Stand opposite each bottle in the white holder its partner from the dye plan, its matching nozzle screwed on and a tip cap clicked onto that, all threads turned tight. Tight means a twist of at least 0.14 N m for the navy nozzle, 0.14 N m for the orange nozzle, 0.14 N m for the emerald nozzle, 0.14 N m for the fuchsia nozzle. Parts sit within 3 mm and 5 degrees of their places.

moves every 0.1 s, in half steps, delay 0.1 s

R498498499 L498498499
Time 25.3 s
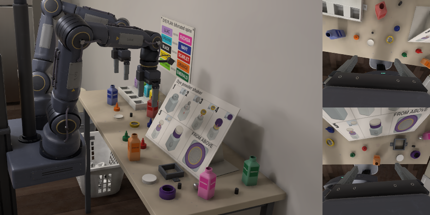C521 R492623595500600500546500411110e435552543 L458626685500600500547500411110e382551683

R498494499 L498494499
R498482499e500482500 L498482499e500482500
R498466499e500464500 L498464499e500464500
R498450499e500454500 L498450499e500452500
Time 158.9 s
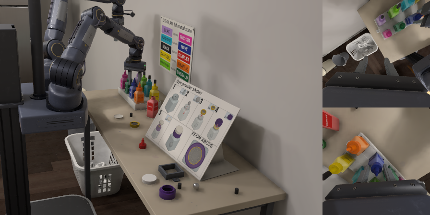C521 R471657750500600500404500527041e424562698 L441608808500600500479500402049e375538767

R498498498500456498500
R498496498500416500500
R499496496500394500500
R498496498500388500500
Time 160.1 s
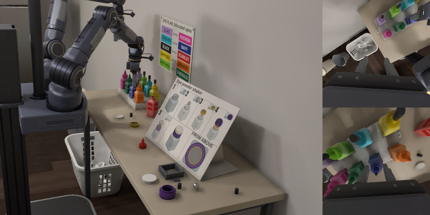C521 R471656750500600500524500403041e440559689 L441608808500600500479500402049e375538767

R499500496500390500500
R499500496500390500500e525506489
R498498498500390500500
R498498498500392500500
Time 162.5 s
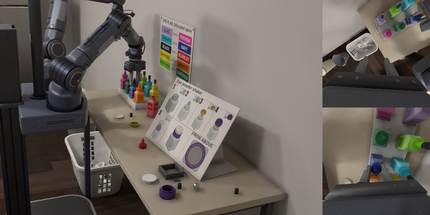C521 R471656750500600500594500534031e453562682 L441608808500600500479500402049e375538767

R499500496500610500500
R499500496500610500500
R498500498498610500500
R498500498498612500500
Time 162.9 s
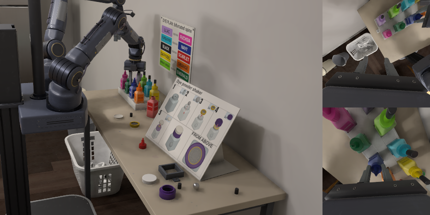C521 R471657750500600500590500457031e447560685 L441608808500600500479500402049e375538767

R499500496500612500500
R499502496500612500500
R499502496500610500500
R498502498498610500500
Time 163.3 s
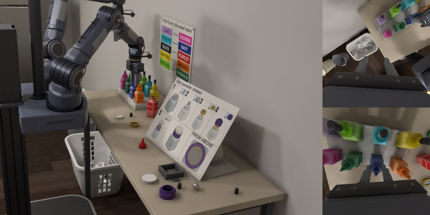C521 R471657750500600501541501409031e441559688 L441608808500600500479500402049e375538767

R496502497498608500500
R496502497500610500500
R497502495500610500500
R498502498500610500500
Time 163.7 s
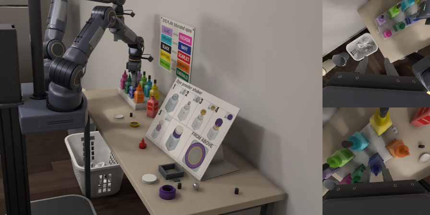C521 R471657750500600501465501407031e435559692 L441608808500600500479500402049e375538767

R498502498500610500500
R498502498500612500500
R498502498500610500500
R498502498500608500500
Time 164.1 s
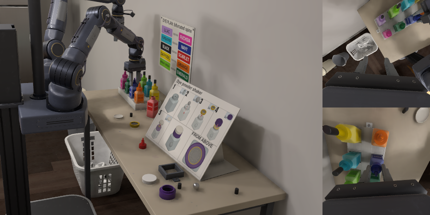C521 R471657750500600500409501459031e429560695 L441608808500600500479500402049e375538767

R498502498500610500500
R498502498500604500500
R498502498500572500500
hold
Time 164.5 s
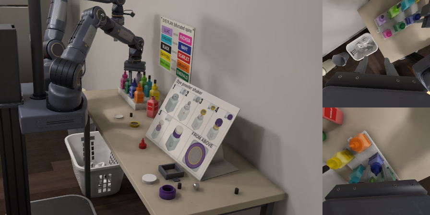C521 R471657750500600500403500523031e424562698 L441608808500600500479500402049e375538767

hold
hold
R499502496500504500518
hold
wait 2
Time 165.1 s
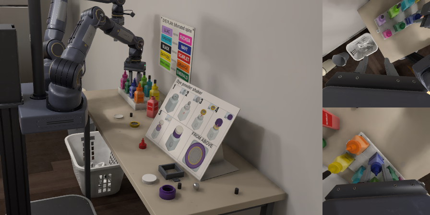C521 R471657750500600500403500526033e424563698 L441608808500600500479500402049e375538767

hold
R498498498
hold
hold
hold
